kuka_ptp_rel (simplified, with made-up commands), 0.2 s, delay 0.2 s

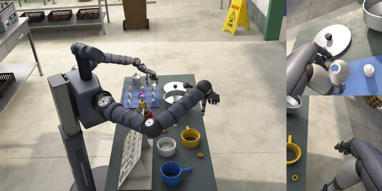R joints 108 75 -86 78 107 -79 -25, 537 -480 364, 0 1 -100, 87 50 0, 96, tips 15 -12 123, 21 106 124, 4 106 125, -13 107 122, -28 104 102. L joints 79 52 -100 67 115 -34 -14, 654 320 74, -6 -25 -97, -95 31 -2, 37, tips 15 -11 124, 15 -82 126, 6 -43 69, -10 -41 61, -21 -40 55. Torso joints 634. Base. Camera -337 -1480 1336, 37 74 -55, 87 -49 -7

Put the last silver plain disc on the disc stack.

R: PTP_REL {A1 0.11, A2 -0.01, A3 0.07, A4 0.00, A5 -0.03, A6 -0.15, A7 0.06}
L: PTP_REL {A1 5.98, A2 1.95, A3 -3.25, A4 8.23, A5 -0.77, A6 -1.74, A7 2.69}
L: GRIP(22.4)
SET_torso({t1 -0.9})
